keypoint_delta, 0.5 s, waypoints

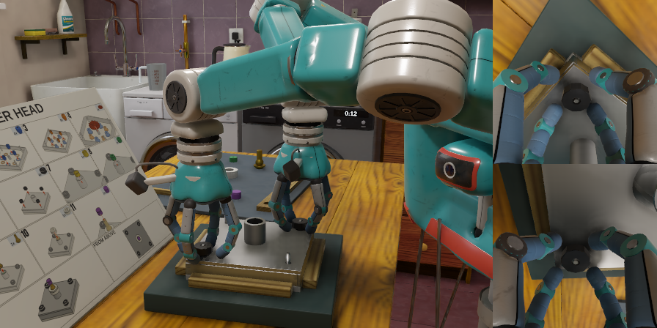R 82 307 763, -1 100 0, -49 -1 87, 37, tips 0 -25 123, 25 0 123, 0 25 123, -25 0 123. L -64 309 672, 0 100 0, -94 0 33, 39, tips 0 26 124, 27 0 124, 0 -26 123, -26 0 123. Base. Camera 383, 0 27 96, 100 1 0

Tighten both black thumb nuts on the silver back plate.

R499500500529501548471501450t500499499i500500500m500499500r499500499 L500501500514500445484500556t500499499i499500500m500501500r500500500 B500500500
